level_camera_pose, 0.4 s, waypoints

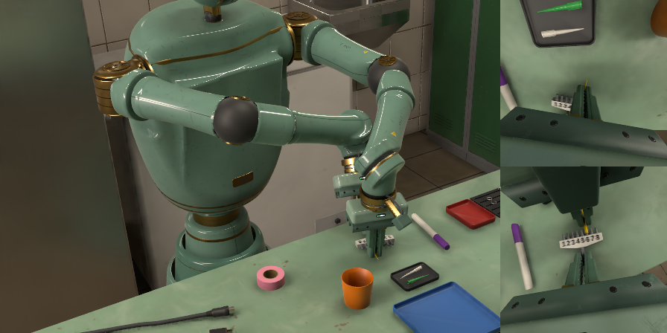R 189 829 1238, 10 85 -52, -98 0 -18, 6. L 188 832 1162, -2 99 10, -99 0 -17, 3. Camera 1695, -4 47 88, 100 8 0
R547707560510585448402500482006 L547708541498599510401500483003

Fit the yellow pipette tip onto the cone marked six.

R547707559510585448402500482020 L547708540497599510402499482020
